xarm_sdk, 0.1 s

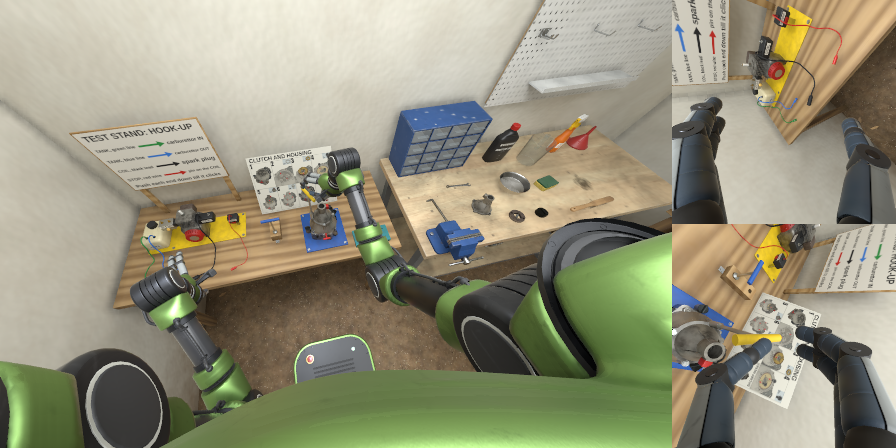R 661 -30 1193, 52 62 -59, 38 45 81, 26, tips 0 -22 145, 12 21 147, -12 21 147. L 425 385 1148, 69 33 -65, -58 -28 -76, 126, tips 0 75 145, 12 -74 147, -12 -74 147. Base. Head -12 58. Camera 100 -14 1834, 52 -11 -85, -21 -98 0
right.set_servo_cartesian([661.2, -30.2, 1193.5, 126.2, -0.1, 140.2])
right.set_gripper_position(175)
right.move_thumb(0.0, -22.2, 145.2)
right.move_index(11.5, 20.8, 146.6)
right.move_middle(-11.5, 21.0, 146.8)
left.set_servo_cartesian([425.4, 385.2, 1147.5, -130.2, -0.1, -64.5])
left.set_gripper_position(850)
left.move_thumb(0.0, 75.2, 145.4)
left.move_index(11.5, -74.1, 146.5)
left.move_middle(-11.5, -74.1, 146.5)
base.move(0.0, 0.0, 0.0)
head.move(-11.9, 58.1)

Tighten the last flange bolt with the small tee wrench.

right.set_servo_cartesian([667.4, -42.4, 1194.6, 126.2, -0.2, 173.7])
right.set_gripper_position(176)
right.move_thumb(0.0, -22.3, 145.2)
right.move_index(11.5, 20.9, 146.6)
right.move_middle(-11.5, 21.4, 146.7)
left.set_servo_cartesian([425.6, 385.3, 1147.4, -130.3, -0.1, -64.4])
base.move(-0.1, 0.2, 0.0)
